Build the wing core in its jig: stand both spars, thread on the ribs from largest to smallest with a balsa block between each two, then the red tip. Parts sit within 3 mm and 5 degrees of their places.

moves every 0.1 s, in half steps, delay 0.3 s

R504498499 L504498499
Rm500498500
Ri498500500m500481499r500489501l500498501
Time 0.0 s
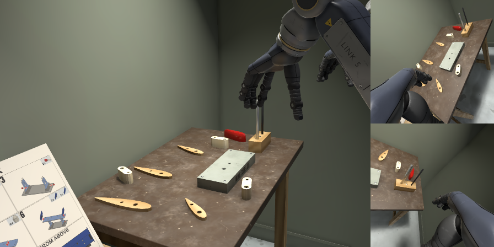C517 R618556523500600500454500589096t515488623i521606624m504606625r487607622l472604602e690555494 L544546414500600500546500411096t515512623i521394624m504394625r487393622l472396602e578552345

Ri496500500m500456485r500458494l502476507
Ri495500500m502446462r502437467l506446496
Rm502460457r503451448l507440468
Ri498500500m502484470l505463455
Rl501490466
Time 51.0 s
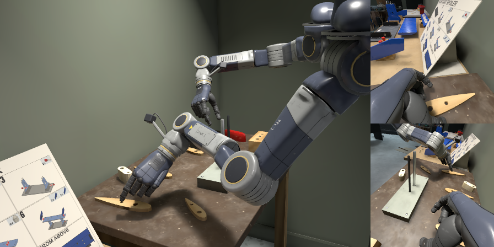C517 R521593556537590476446500416037t515510624i515583626m507543574r490540566l479539560e590541586 L456613462444580522537500593046t515495624i515412626m506457575r490460566l479461559e529580407

L500542498
L500546500500498502500i500504500
L502536500t500496500i500505500
L502520498t500496500
Li500505500
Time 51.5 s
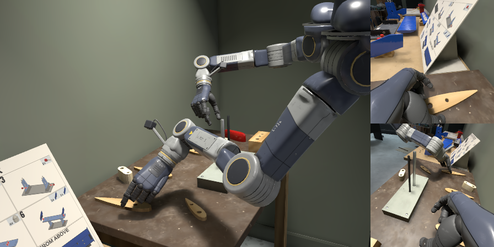C517 R521593556537590476446500416037t515510624i515583626m507543574r490540566l479539560e590541586 L455619462444580522537500593039t515490624i515415626m506457575r490460566l479461559e531582407

Lt500497500i500505500
Lt500497500i500505500
Lt500496500i500505500
Lt500496500i500505500
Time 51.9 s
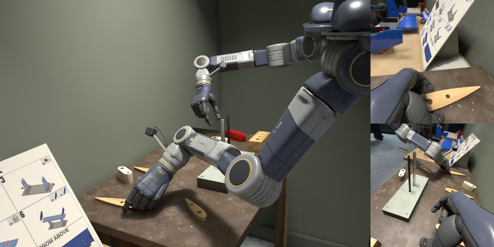C517 R521593556537590476446500416037t515510624i515583626m507543574r490540566l479539560e590541586 L455623462444580522537500593032t515486624i515421626m506457575r490460566l479461559e532583408

Lt500496500i500505500
Lt500496500i500505500
Lt500496500i500506500
Lt500496500i500503500
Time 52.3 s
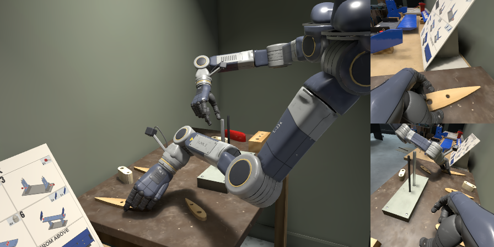C517 R521593556537590476446500416037t515510624i515583626m507543574r490540566l479539560e590541586 L455623462444580522537500593025t515482624i516427626m506457575r490460566l479461559e532583408

Li500505499m500500499r500500499
Lt500491498i501510497m500500497r500500497l500500498
Lt501485497i502516496
Lt501484496i502515496m500500497r500500497l501500497
Lm500500497r500500498
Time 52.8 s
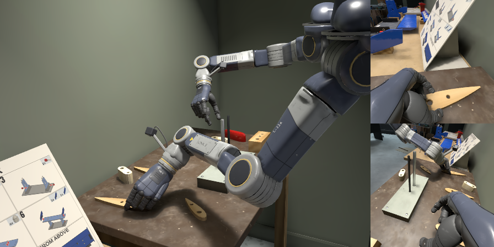C517 R521593556537590476446500416037t515510624i515583626m507543574r490540566l479539560e590541586 L455623462444580522537500593021t515480625i515430626m506457574r490460566l479461559e532583408

Ll501501498
hold
Ll501501498
hold
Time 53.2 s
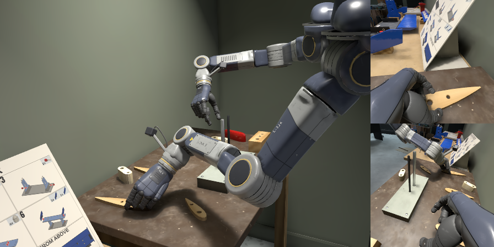C517 R521593556537590476446500416037t515510624i515583626m507543574r490540566l479539560e590541586 L455623462444580522537500593019t515479624i516431625m506457570r490460562l479461556e532583408

Lt501485497
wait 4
L504474499500502500500e491492494
L511448504500506500500e489490488
L533424513500522500500e498494472
L556412525500540500500e506500460
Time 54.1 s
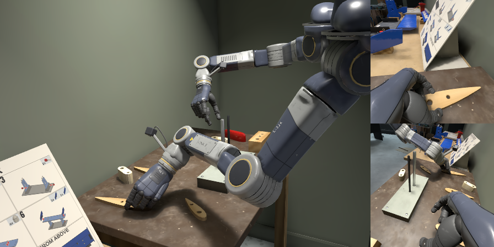C517 R521593556537590476446500416037t515510624i515583626m507543574r490540566l479539560e590541586 L455622462444580522537500593019t515479624i516431625m506457569r491460562l480462554e532583408

L572412532500550500500e509502455
L582416538500558500500e507498458
L585418544500562500500e502492463
L585420546500562500500e494486471
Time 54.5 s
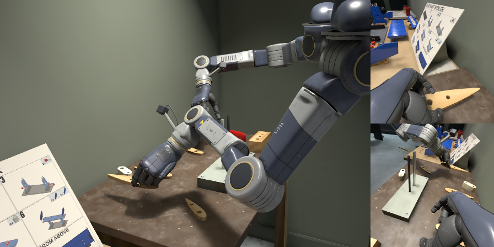C517 R521593556537590476446500416037t515510624i515583626m507543574r490540566l479539560e590541586 L466603468451580536560500580019t515479624i516431625m506457569r491460562l480462554e532582400

L585422546500562500500e487480478
L583420546500564500500e478474484
L586420548500564500500e472468492
L588424549500564498500e465466501
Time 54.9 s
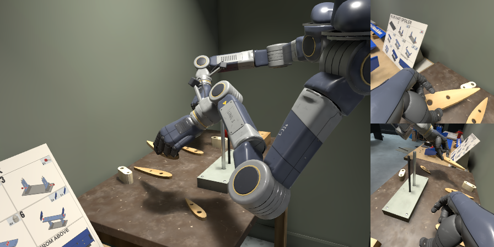C517 R521593556537590476446500416037t515510624i515583626m507543574r490540566l479539560e590541586 L483587477470580552587501550019t515479624i516431625m506457569r491460562l480462554e532580394

L591434553500568498500e467466507
L595448556502572500500e471468508
L593472556502570500500e483480508
L586498549502564500500e494494509
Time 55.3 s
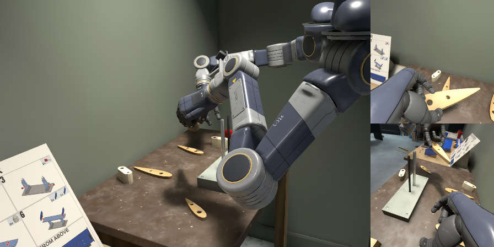C517 R521593556537590476446500416037t515510624i515583626m507543574r490540566l479539560e590541586 L503571488498580560600500503019t515479624i516431625m506457569r491460562l480462554e526573393

L558518535502544498500e505508503
L530528516502522498500
L511520506502508500500
hold
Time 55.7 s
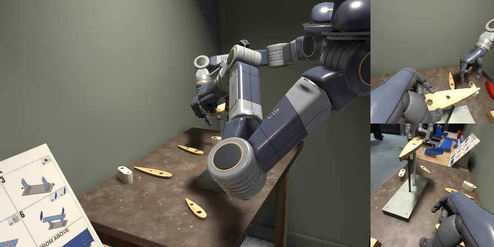C517 R521594556537590476446500416037t515510624i515583626m507543574r490540566l479539560e590541586 L523567500526580554590501456019t515479624i516431625m506457569r491460562l480462554e522569395

hold
hold
L500506498503500495500
L497512496506498491500
L497512496505498493500
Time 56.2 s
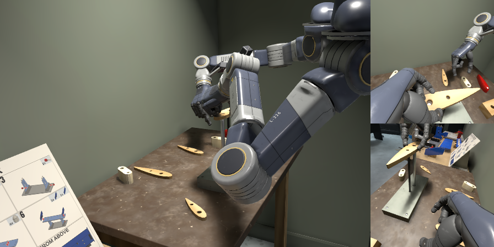C517 R521593556537590476446500416037t515510624i515583626m507543574r490540566l479539560e590541586 L525571501529580552587501451019t515479624i516431625m506457569r491460562l480462554e523571394

L500510498
L502508498
R502498498 L504508497
hold
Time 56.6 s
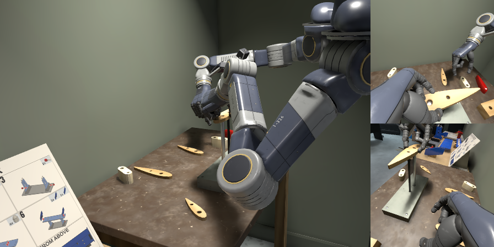C517 R521593556537590476446500416037t515510624i515583626m507543574r490540566l479539560e590541586 L525573501532577555587498451019t515479624i516431625m506457569r491460562l480462554e526574393

hold
hold
L502518498
L500538498500500498500
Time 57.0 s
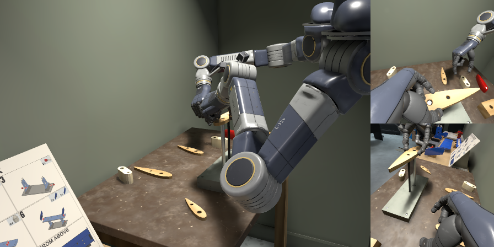C517 R521593556537590476446500416037t515510624i515583626m507543574r490540566l479539560e590541586 L525575501532577555587498451019t515479624i516431625m506457569r491460562l480462554e528575392

L500552498e532524485
L502558498e535524482
L502562498e538526484
L502562498
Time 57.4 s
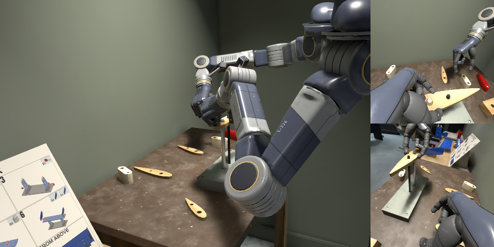C517 R521593556537590476446500416037t515510624i515583626m507543574r490540566l479539560e590541586 L525579501533577555587497451019t515479624i516431625m506457569r491460562l480462554e530578391

L502560498500500500500
L502560498
L502562498
L502562498e526512488
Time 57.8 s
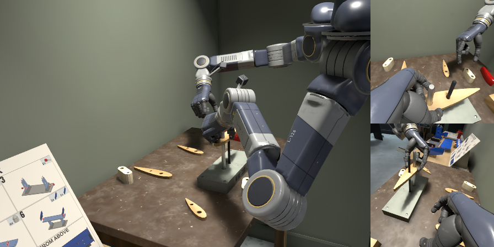C517 R521593556537590476446500416037t515510624i515583626m507543574r490540566l479539560e590541586 L525592501533577555587497451019t515479624i516431625m506457569r491460562l480462554e539584388

L502556498
L501548496
L502534498
L502520498
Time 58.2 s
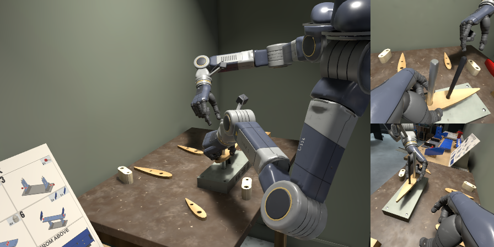C517 R521593556537590476446500416037t515510624i515583626m507543574r490540566l479539560e590541586 L525606502533577555587497451019t515479624i516431625m506457569r491460562l480462554e546588386

hold
hold
hold
hold
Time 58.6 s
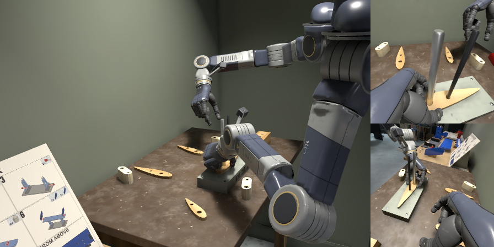C517 R521593556537590476446500416037t515510624i515583626m507543574r490540566l479539560e590541586 L525614501533577555587497451019t515479624i516431625m506457569r491460562l480462554e550589385

Lt501487498i501512497
Lt500495499i500505499
Lt500501500i500499500
Lt500502500i500498500
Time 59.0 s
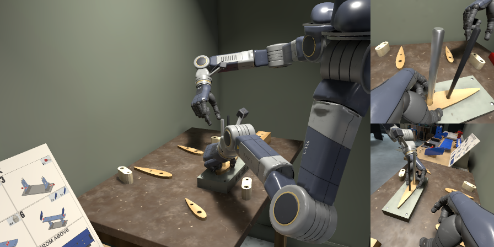C517 R521593556537590476446500416037t515510624i515583626m507543574r490540566l479539560e590541586 L525614501533577555587497451019t515479624i516431625m506457569r491460562l480462554e550589385

Lt500503500i500497500
Lt500503500i500496500
Lt500505500i500491500m500500502r500500502l500500501
Lt500503500i499490500m500500503l500500503
Li499492500m500500504
L500498498t500501500i499494500r500500502
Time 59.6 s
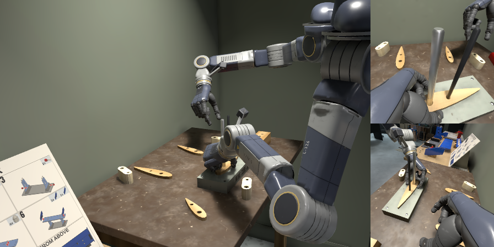C517 R521593556537590476446500416037t515510624i515583626m507543574r490540566l479539560e590541586 L525614501533577554587497451026t515483624i516427625m506457569r491460562l480462554e550589385

L496488489t501510500i500486499m500500502l500500501
L489472476t500518500i500481499r499500502l500500501
L486454460498510500500t500523499i500481499
L487442446496522503500t500517499i500488499l500499501
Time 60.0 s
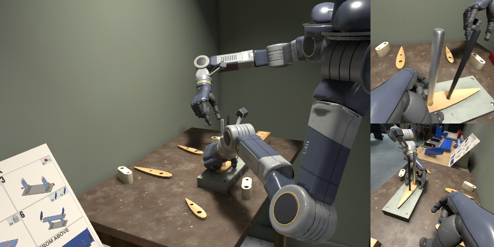C517 R521593556537590476446500416037t515510624i515583626m507543574r490540566l479539560e590541586 L524614501533577554587497451034t515486624i515417625m506457573r491460565l479462557e550589385

L500452443493542508500
L518472449490562512500l500499501
L530486457491572514500
L535492464491576514500i500499500
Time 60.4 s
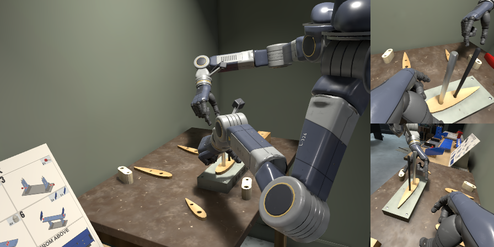C517 R521593556537590476446500416037t515510624i515583626m507543574r490540566l479539560e590541586 L522604492538579548581497441070t515511623i515394624m506457574r490460566l479462558e543581377

L538496468493576516500
L540498467497576517500
L540506465499574516500
L538516466501570516500
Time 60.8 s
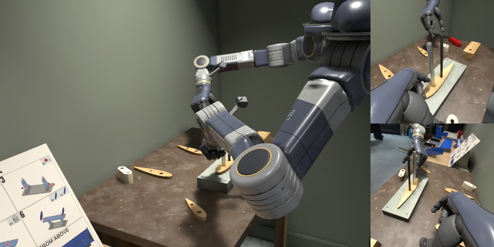C517 R521593556537590476446500416037t515510624i515583626m507543574r490540566l479539560e590541586 L528602481547586518539498408070t515511623i515395624m506457574r490460566l479461559e530563371

L527528474502552512500
L518536486501528506500e498506511
L507528494501512504500
hold
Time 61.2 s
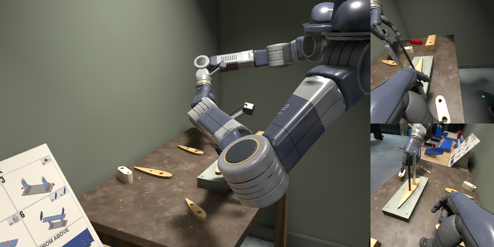C517 R521593556537590476446500416037t515510624i515583626m507543574r490540566l479539560e590541586 L536604474539592495487500401070t515511623i515395624m506457574r490460566l479461559e525561374

L502502498
hold
hold
hold
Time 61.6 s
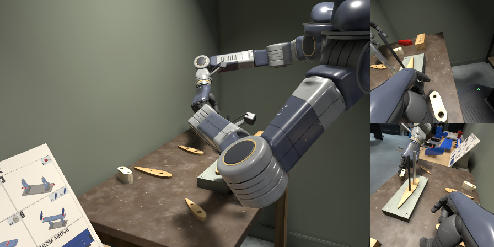C517 R521593556537590476446500416037t515510624i515583626m507543574r490540566l479539560e590541586 L537609472536593492479500402070t515511623i515395624m506457574r490460566l479461559e525562376

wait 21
L502502498
L502522498
L502542498
L502544498
L502536498
L502520498
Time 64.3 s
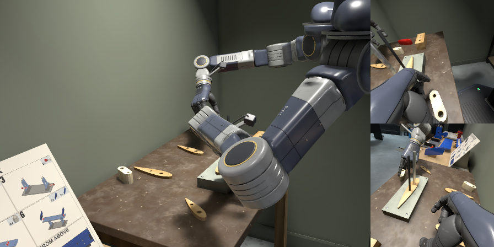C517 R521593556537590476446500416037t515510624i515583626m507543574r490540566l479539560e590541586 L537611472536593492479500402070t515511623i515395624m506457574r490460566l479461559e526563376

hold
L502500500
hold
hold
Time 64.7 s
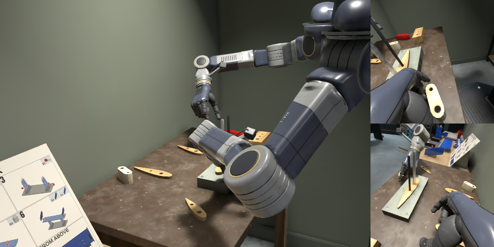C517 R521593556537590476446500416037t515510624i515583626m507543574r490540566l479539560e590541586 L537619472537593492479500402070t515511623i515395624m506457574r490460566l479461559e528566376

L502498498
hold
Lt500498501i500503501
Lt500491501i500509501
Lt500492501i500509501
Li500507501
Lt500498500i500506500
Li500506500
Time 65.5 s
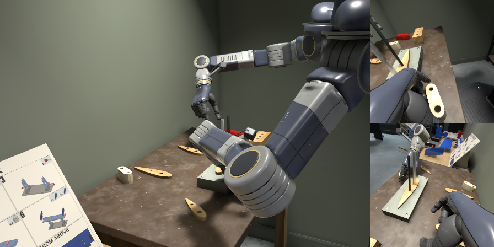C517 R521593556537590476446500416037t515510624i515583626m507543574r490540566l479539560e590541586 L537619472536593492479500402063t515507624i515402625m506457574r490460566l479461559e528566376

Lt500499499
Lt500496500i500505500
Lt500495500i500506500
Lt500495500
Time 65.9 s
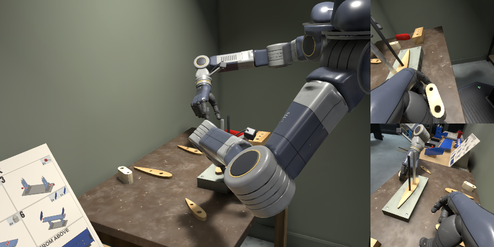C517 R521593556537590476446500416037t515510624i515583626m507543574r490540566l479539560e590541586 L537619472536593492479500402054t515503625i515409625m506457574r490460566l479461559e528566376

hold
Lt500489501i500510500m500500498r500499498l500500498
Lt500483501i501517500m500500497r500500497l501500497
Lt501482501i502518499m500500497
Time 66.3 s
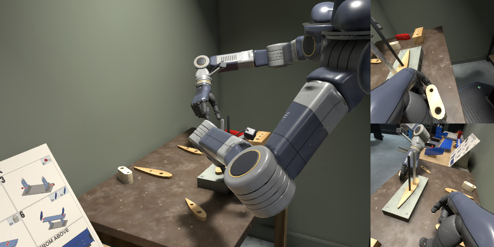C517 R521593556537590476446500416037t515510624i515583626m507543574r490540566l479539560e590541586 L537619472536593492479500402050t515500624i515413625m506457574r490460566l479461559e528566376

Lt501481500i502519499m500500497r500500497l501499497
Lm500500497r500500497
Lm500500497r500500497l500500498
Lm500500497r500500497l500500498
hold
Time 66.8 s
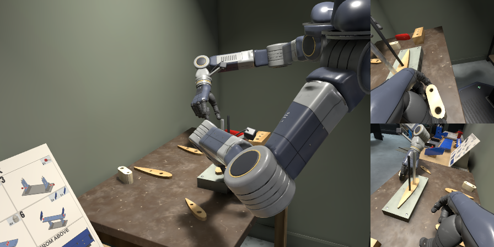C517 R521593556537590476446500416037t515510624i515583626m507543574r490540566l479539560e590541586 L537619472536593492479500402048t515499625i516414626m506457570r490460563l479461556e528566376

Lm500500497r500499497l500499498
L502500500
hold
Lm500499498r500499499l500499499
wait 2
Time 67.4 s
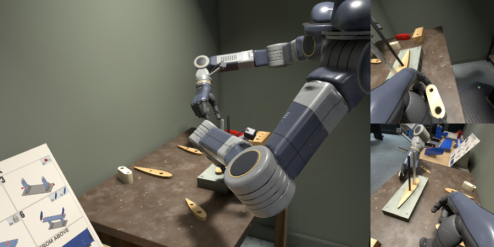C517 R521593556537590476446500416037t515510624i515583626m507543574r490540566l479539560e590541586 L537619472536593492479500402048t515498625i516414626m506457565r490459558l478459552e528566376

Lm500499499r500499499l501501501
hold
hold
Ll501501501
hold
Ll501501501
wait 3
L502476500e488486500
L500448502e480474500
L496418511500504500500e469464510
